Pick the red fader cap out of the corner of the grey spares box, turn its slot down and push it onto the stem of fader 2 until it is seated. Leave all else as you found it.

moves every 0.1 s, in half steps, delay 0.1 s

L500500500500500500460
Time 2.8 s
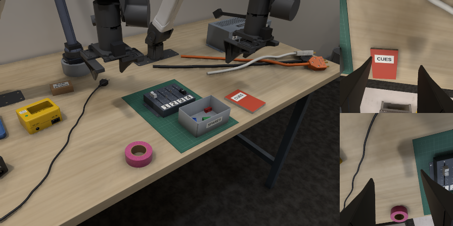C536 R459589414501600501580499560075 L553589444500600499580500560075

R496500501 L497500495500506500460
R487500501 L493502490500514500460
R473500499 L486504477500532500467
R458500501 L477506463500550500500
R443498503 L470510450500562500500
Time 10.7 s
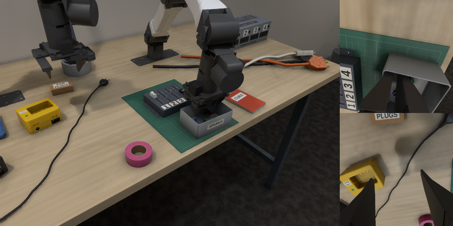C536 R429590414500600501580500560075 L532612408493599512557513419008

L503504488
L507504483
L508504479
L505502483
L504498487
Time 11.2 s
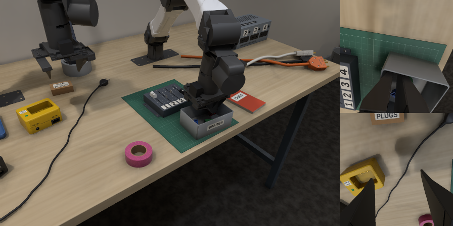C536 R429590414500600501580500560075 L533612406493599513557514419008

L502494492
L498492499
L495496505
L494500507
L495506505
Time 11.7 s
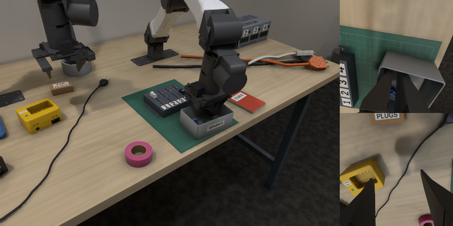C536 R429590414500600501580500560075 L533611406494599512557513419008

L498510499
L502508494
L503504488
L505504483
L507504481
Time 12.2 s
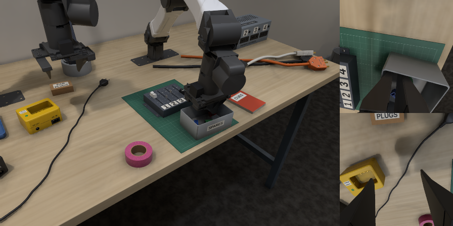C536 R429590414500600501580500560075 L534612405493599512557514419008

L507502483
L506500485
L503494488
L500490492498500499500
L492482498496502486500
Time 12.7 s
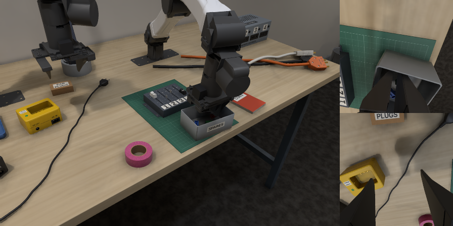C536 R429590414500600501580500560075 L535611403494599512557513419008

L485480502493502473500
L487480503492500475500
hold
L496496501499500496500
L500498500
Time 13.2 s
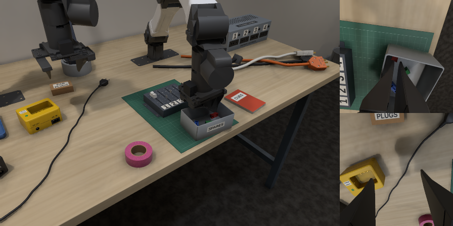C536 R429590414500600501580500560075 L533608403507599508558502418008

L502498501502500501510
L505506504505506512500
L509516507510512525500
L507522506510510524500
L503522505506506514500
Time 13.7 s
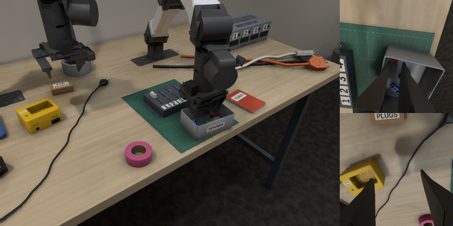C536 R429590414500600501580500560075 L534609403498599512553511416018

L501516502
hold
L500504500502500501500
hold
hold
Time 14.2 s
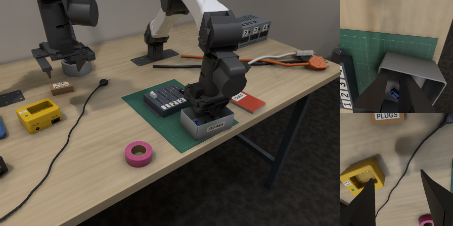C536 R429590414500600501580500560075 L534612404495599514552515416018

L498504501499500502500
L496508501499500504500
L496508501
L498504499
L501500496494502498500
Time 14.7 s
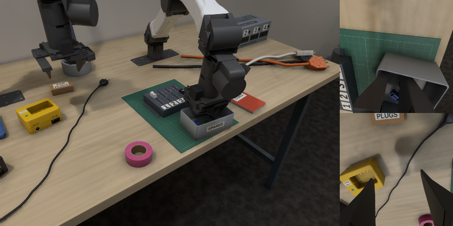C536 R429590414500600501580500560075 L534613404493599514552515416018

L502498492487502494500
L503496490482502491500
L505494491482500491500
L504494493
L501496496495500496500
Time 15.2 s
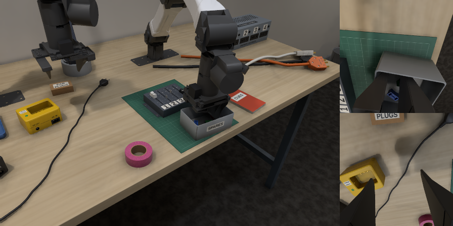C536 R429590414500600501580500560075 L534613403498600504552505415018

hold
hold
L501498498501500498490
hold
hold
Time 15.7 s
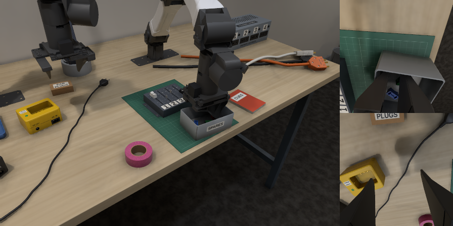C536 R429590414500600501580500560075 L534613402499600503552503414010

L502500501
L502500501500500500497
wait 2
L500490500
L501478498499500498500
L502458494
L502442494498496499500
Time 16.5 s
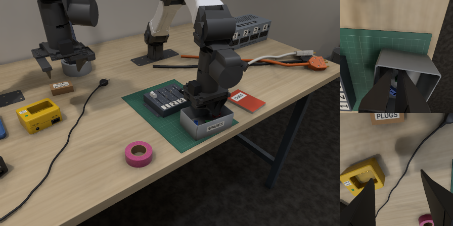C536 R429590414500600501580500560075 L534610402499600502551502414010

L495438505498488508500
L486450521501474517500
L474472541506456531500
L467488557509440544500
L462502570510430553500
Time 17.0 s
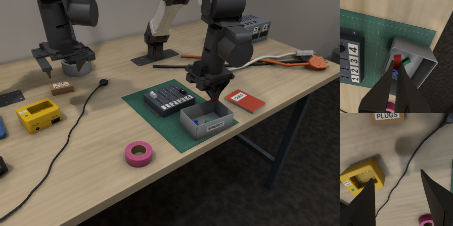C536 R429590414500600501580500560075 L531600408482598502570514430010

L461504574510426555500
L461504574510424555500
L461502572509424557500
L464504569509424557500
L467508566510426555500
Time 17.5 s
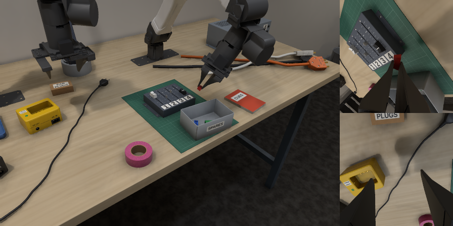C536 R429590414500600501580500560075 L523601424446583488583551477010

L471516558510428553500
L473522551509432550500
L477526544507436548500
L483526539507444543500
L488522528505456533500
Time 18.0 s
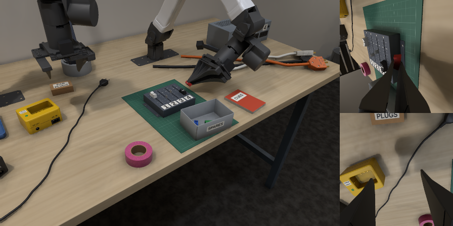C536 R429590414500600501580500560075 L516607437431557456552582525010

L491516518502470521500
L495508509501484513500
hold
hold
hold
L496506493505498505500
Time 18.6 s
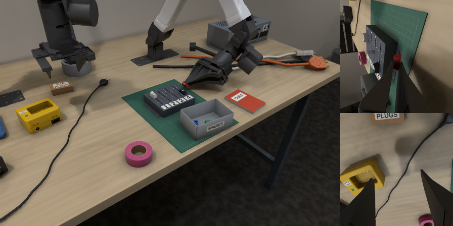C536 R429590414500600501580500560075 L515609440432551447540586532010

L493514490507498510500
L494516490
L498512493
L501510496
L501508496
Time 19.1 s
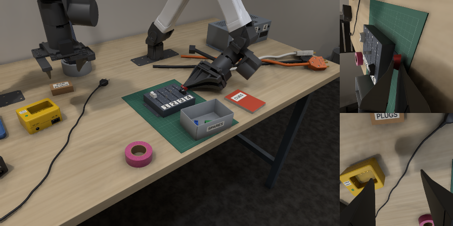C536 R429590414500600501580500560075 L514612439430550449536586536010

hold
L501506498
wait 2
L501506498498502499503
hold
L504506501
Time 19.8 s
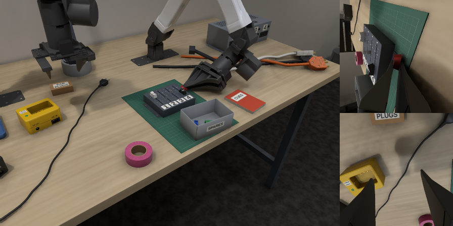C536 R429590414500600501580500560075 L514612439430549448535587536013

L507506504
L511506505
L514506508
L516500511
L514492510
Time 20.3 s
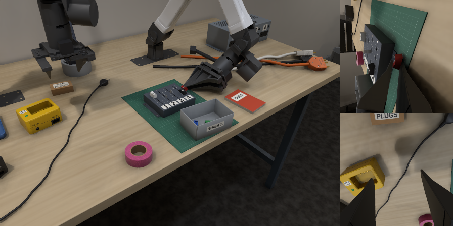C536 R429590414500600501580500560075 L515612439429548448534587535013

L508486508508502488500
L501482504521502470500
L496484501537502450500
L492490498547502434500
L492496498554502424500
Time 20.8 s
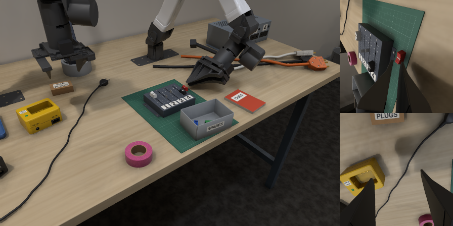C536 R429590414500600501580499560075 L516609440442570459553571547013

L492500498558502419500
L492500498553502423500
L496498501545500436500
L498496501531500455500
L498496499517500476500
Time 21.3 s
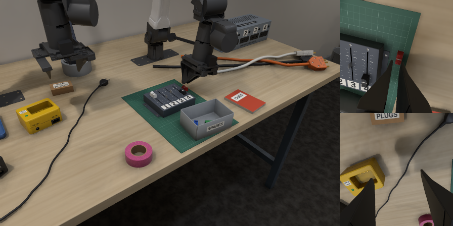C536 R429590414500600501580499560075 L514609440489599494577512562013

hold
hold
hold
L503512503502500499508
L505522505504502499500
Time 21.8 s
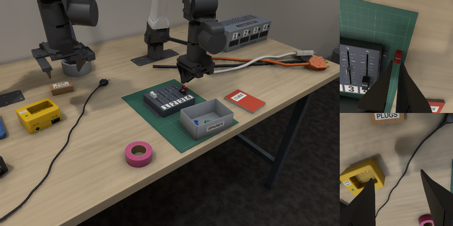C536 R429590414500600501580499560075 L514608440500600501578500562013

L503526505
L503524503
L501522502500500500500
L502520501
hold
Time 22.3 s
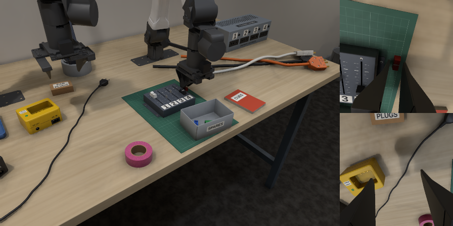C536 R429590414500600501580499560075 L515614441500600503579499562021

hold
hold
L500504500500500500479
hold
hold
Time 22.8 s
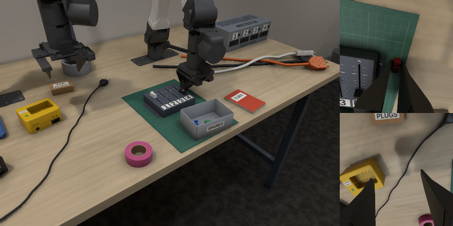C536 R429590414500600501580499560075 L515615441500600503579499562010

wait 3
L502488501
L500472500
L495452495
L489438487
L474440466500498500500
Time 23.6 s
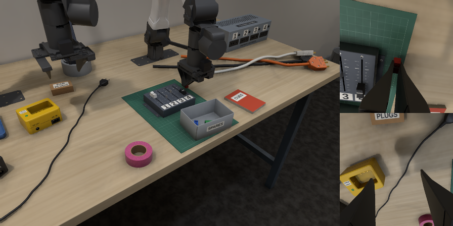C536 R429590414500600501580499560075 L514609440500600503579499562010

L460452443500496500500
L448470425
L442484417
L447498423
L456506436
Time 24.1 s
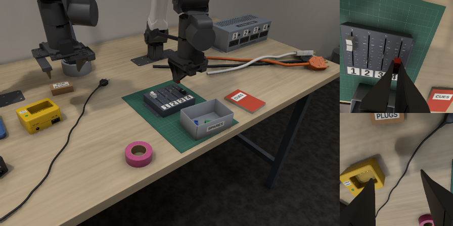C536 R429590414500600501580499560075 L504600425500600502578499563010

L471514461
L485518479
L496518493
L499514496
hold
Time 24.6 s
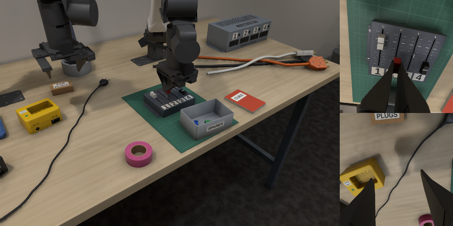C536 R429590414500600501580499560075 L500603418500600503578499563009

hold
hold
L501508498498498499500
L501514498496498499500
hold
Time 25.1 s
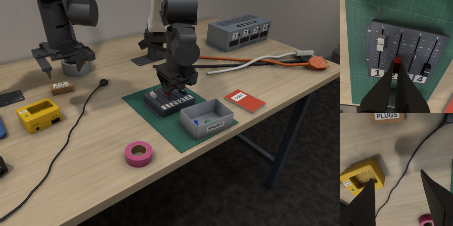C536 R429590414500600501580499560075 L500605418500600502578499563009

hold
hold
L500504500
L500508500
L500510500
L500512500
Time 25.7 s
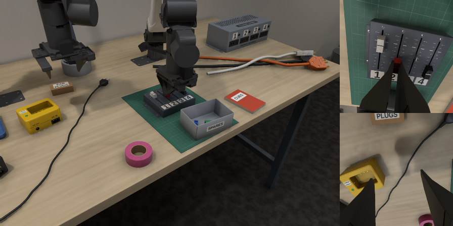C536 R429590414500600501580499560075 L500606417500600501577499563009

L500514500
L499518502501500498500
L499520502
L501522502
hold
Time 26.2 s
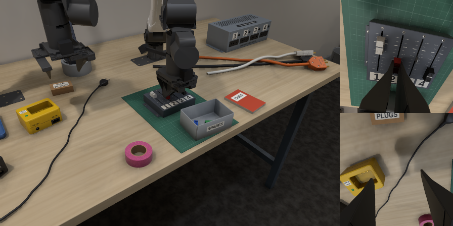C536 R429590414500600501580499560075 L499608417501600500578500563009

L502516501
L502514501
L502512501
L504506501
L504502501
L502502501
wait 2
L502502501500500500512
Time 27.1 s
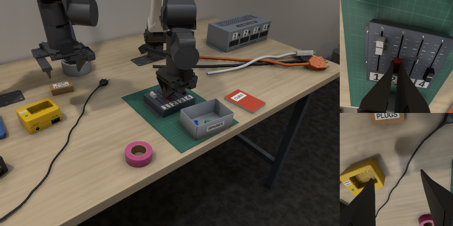C536 R429590414500600501580499560075 L499608417500600500577500563009

L501500502
L501494502
L502484501501500498500
L501466502
L502450507
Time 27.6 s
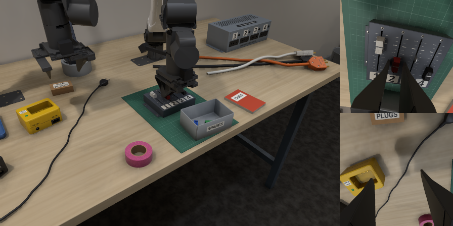C536 R429590414500600501580499560075 L500606418501600501578499563021

L502440515
L502438521500500500500
L504446524
L505460520
L503476513
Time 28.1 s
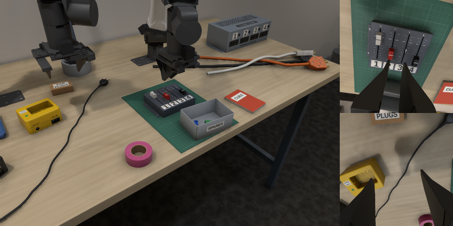C536 R429590414500600501580499560075 L500594421501600501577499563021

hold
hold
hold
hold
hold
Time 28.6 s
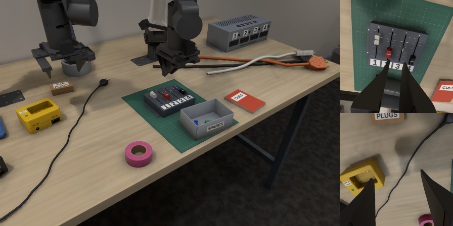C536 R429590414500600501580499560075 L500592422501600501577499564021

hold
hold
hold
hold
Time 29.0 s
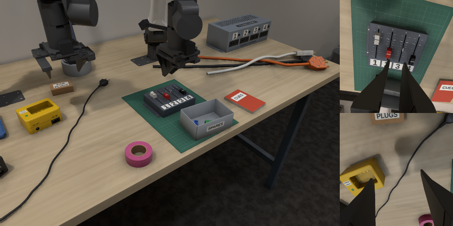C536 R429590414500600501580499560075 L500592422501600501577499564021

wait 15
L501498502
done
